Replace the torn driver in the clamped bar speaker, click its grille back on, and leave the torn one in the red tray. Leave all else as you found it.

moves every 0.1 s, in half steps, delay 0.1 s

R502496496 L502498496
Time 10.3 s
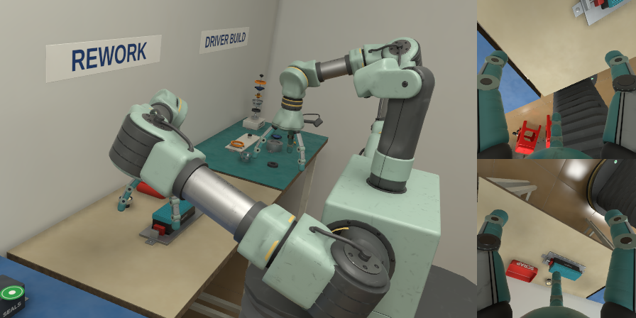C521 R549617577500600500463500407142t500418647i571541647m429541647e611532553 L470630498500600500537500593142t500582647i571459647m429459647e472566427

B502497501
B507488503
B514475506
B521462508
B526453510
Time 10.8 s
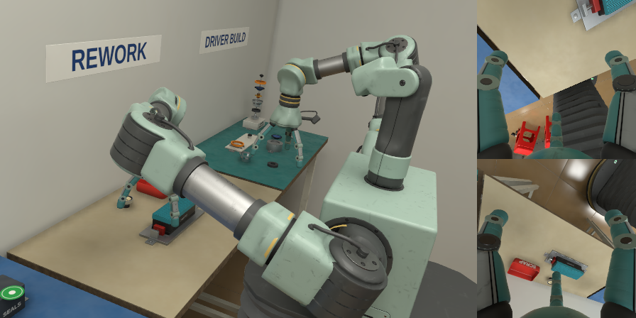C521 R546616583500600501464501407142t500418647i571541647m429541647e609533559 L468630502500600501536499593142t500582647i571459647m429459647e471566432

L502500510 B530446511
B532444513
B532444513
R502494492 B529448512
B525455510
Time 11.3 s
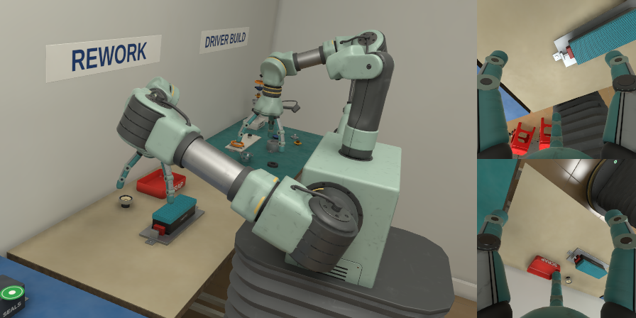C521 R536617615500600499467499405142t500418647i571541647m429541647e600533590 L461630531500600500533500595142t500582647i571459647m429459647e467566458

B520465508
B514476505
hold
hold
hold
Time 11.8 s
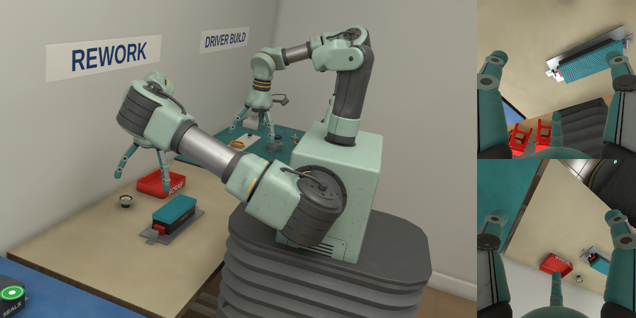C521 R530617629500600499469499405142t500418647i571541647m429541647e594532608 L457630544500600499531500595142t500582647i571459647m429459647e464566472

hold
hold
hold
hold
hold
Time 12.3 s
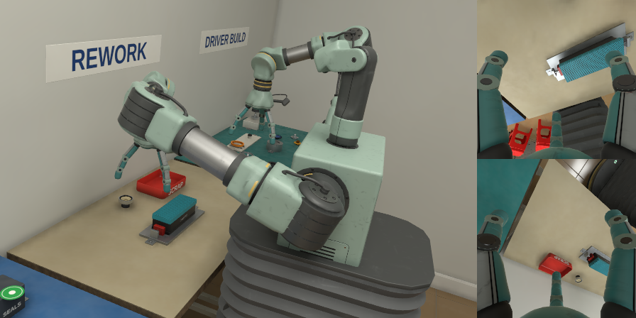C521 R530617628500600499469500405142t500418647i571541647m429541647e594533608 L457630543500600500531500595142t500582647i571459647m429459647e464566473

hold
hold
hold
hold
R506506514500492500500t500503500i497498500m503499500 L512506504500484500500t500497500i497502500m503502500
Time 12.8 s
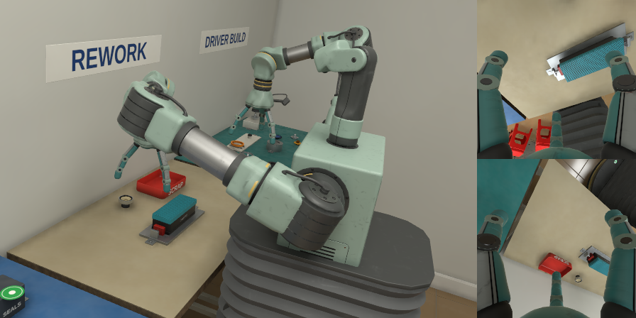C521 R530617628500600500469500405142t500418647i571541647m429541647e594532608 L457630543500600500531500595142t500582647i571459647m429459647e464566472

R513514531500484500500t500512500i490494500m510494500 L525512508502466501500t500495502i494504503m506504503
R523528559500476500500i490494500m510494500 L538522513502446501500t500483505i478512506m522512506
R533538585500470500500t500510500i491495500m509494500 L549528519504432502500t500496501i495503502m505503502
R540550606500464500500t500507499i491495499m509495499 L553532520504420502500t500487502i482510503m518510503
R542556619502460501500t500506500i491495500m509495500 L554536521504412502500t500508496i510494495m490494495
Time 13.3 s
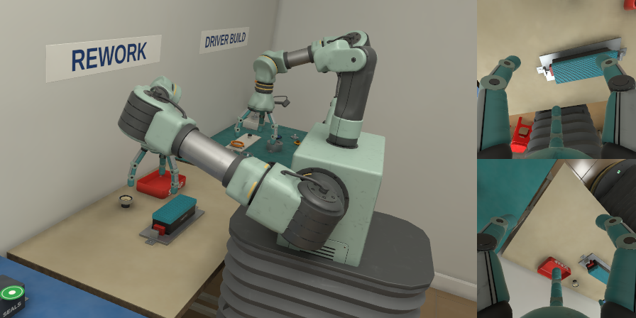C521 R533621637500600499481499402121t500431647i559534647m441534647e595536611 L462634545500600501504499600121t500571650i558466651m442466651e464568474

R544560624502458501500t500505500i491495500m510495500 L554536521504404502500t500498500i496502500m504502500
R544562624502456501500t500506500i490494500m510494500 L553540520504402502500t500510497i513492496m487492496
R539566621503452499500t500507500i490494500m510494500 L553540520504400502500
R527568609503450499500t500508500i490494500m510494500 L549544519504402502500i509495497m491495497
R489560555503448499500t500508500i490494500m510494500 L546548519504406502500t500502499
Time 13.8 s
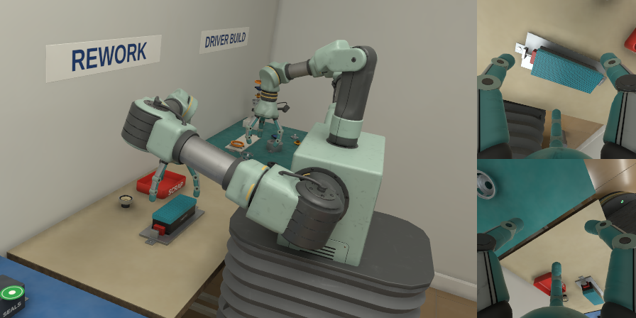C521 R540633661500600499510499400093t500441647i545526647m455526647e595549620 L472641550497600502445497584136t500577647i565462648m435462648e465574478

R451546495502448501500t500508500i490494500m510494500 L541550517504412502500
R420526436502446501500t500508500i489494500m510494500 L532548512504422502500e507554526
R406512402502446501500t500508500i491495500m506497500 L524542506504434502500
R403502387502446501500t500511500i495497500m505497500 L515528501502456501500
R403498382500446500500t500512500i497498500m504498500
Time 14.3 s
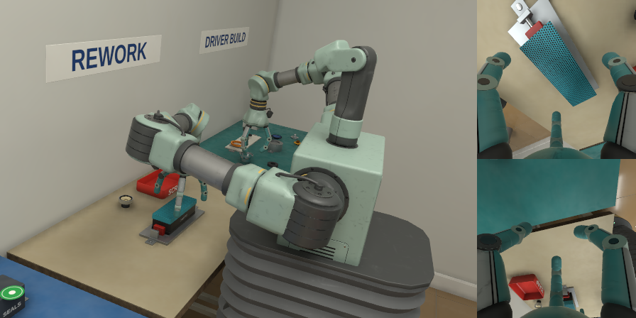C521 R530641658500600500543500410065t500453647i531518647m467519647e587555624 L478651553495600502410495544140t500578646i568461647m432461647e466583483

R406496382500446500500t500512500 L504504500502490501500
R406498382499448502500t500507498i488493496m512493496 L503500499
R406498382499450502500t500503500i499500500m501499500
R406498382499452502500t500501500
R406496382499454502500t500501501
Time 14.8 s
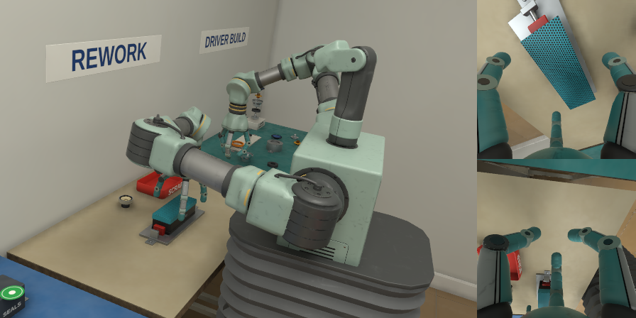C521 R511641636500600501571500430045t500466646i525514646m475514645e575550622 L479652553495600502407494537140t500578646i568461647m432461647e466586484

R406496382499456502500
R409496385499458502500m499501500
R414498392500462500500
R430498410500466500500
R447498432500470500500
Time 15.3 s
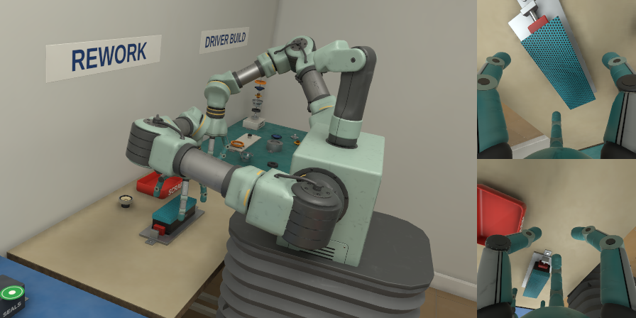C521 R494641614500600501588500453050t500467647i529517647m471517647e557546617 L479652553495600502407494537140t500578646i568461647m432461647e466585484

R470498458
R487498477497488501500
hold
R500496496
hold
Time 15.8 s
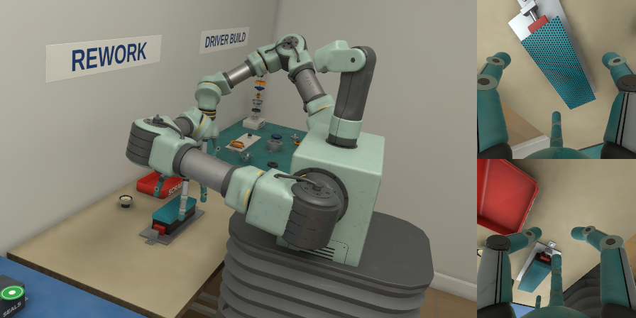C521 R489641608500600500593500463050t500467647i529517647m471517647e549545613 L479652553495600502407494537140t500578646i568461647m432461647e466585484

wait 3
R502496496 L502496496
R505494496 L503494495
hold
R502494496
hold
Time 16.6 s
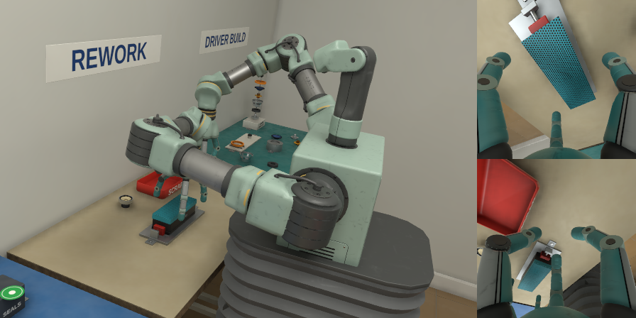C521 R489641607500600500593500463050t500467647i529517647m471517647e549545613 L479652553495600502407494537140t500578646i568461647m432461647e466585484

R501496498
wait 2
L504504500t500491500i494504500m506504500
L505512503501500498500t500487500i490506500m510506500
L506524505t500488500i490506500m510506500
L503532506t500493500i490505500m510505500
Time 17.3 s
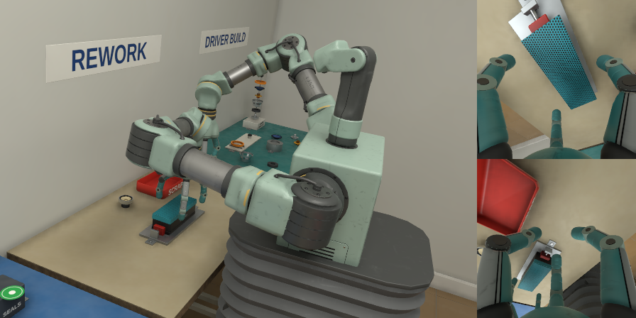C521 R489641607500600500593500463050t500467647i529517647m471517647e549545613 L480653553495600502407495537123t500568647i560465647m440465647e466586484

L503532504t500496500i490506500m510506500
L502526501500502500500t500496500i490506500m510506500
L501516498t500495500i490506500m510506500
Lt500493500i490506500m510506500
L501500498500500500500t500492500i490506500m510506500
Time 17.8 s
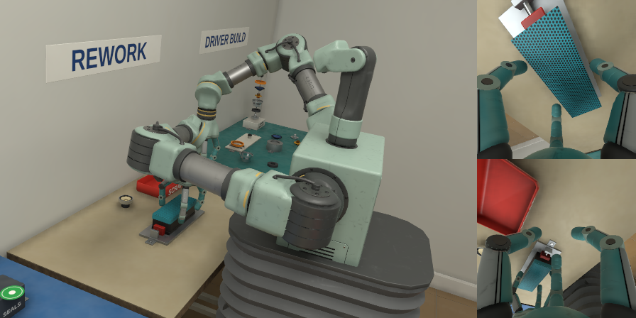C521 R489641608500600500593500463050t500467647i529517647m471517647e549545613 L480658554496600502408495538096t500560647i546473647m454473647e466590485

Lt500491500i490506500m510506500
Lt500491500i490506500m510506500
Lt500497500i489506500m511506500
Lt500505500i489506500m511506500
R502496496 Li489506500m511506500
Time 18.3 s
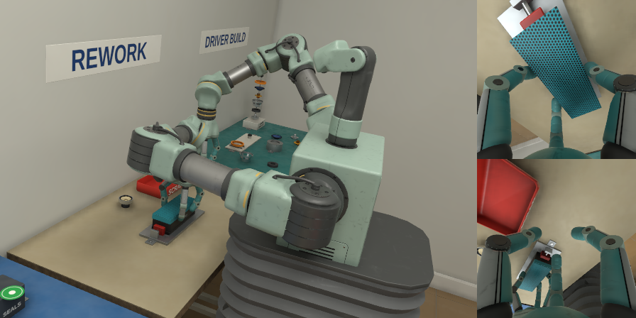C521 R489641608500600500593500463050t500467647i529517647m471517647e549545613 L480659555496600502408495538069t500552647i532481647m468481647e466590485

L502498496i489507500m505503500
Lt500484499i486509494m514509494
Lt500468495i472517483m528518483
Lt500458489i464523471m538523472
Li470523476m530523477
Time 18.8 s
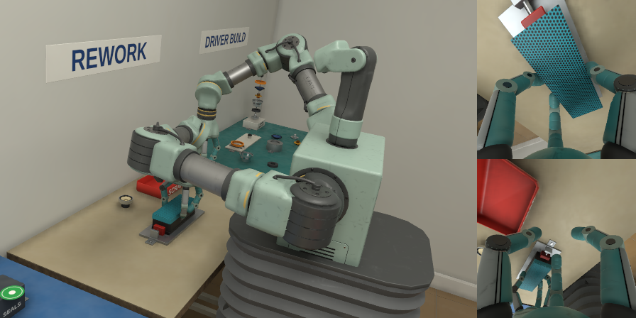C521 R489641607500600500593500463050t500467647i529517647m471517647e549545613 L480659554496600502408495538049t500552647i515484643m484484643e466590485

Lt500456486i479525482m522525482
Li485526485m515525485
L501492498t500458487m514526485
L501488498
L501484498i487527485m513527485
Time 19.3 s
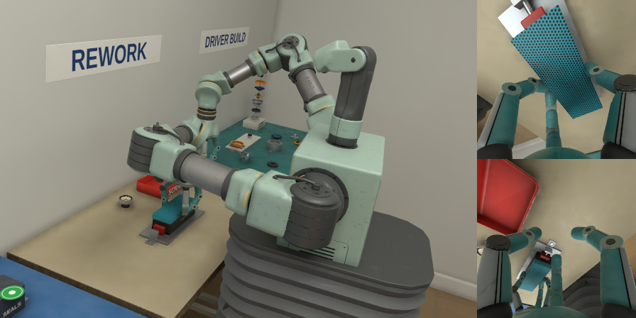C521 R489641607500600500593500463050t500467647i529517647m471517647e549545613 L480659554496600502408495538041t500552646i507485641m492485641e466590485

L501482498
L501478498i488528485m512528485
L502484496i489528486m511527486
L502482496i493527488m507526488
R500498496e495508504 L500476496
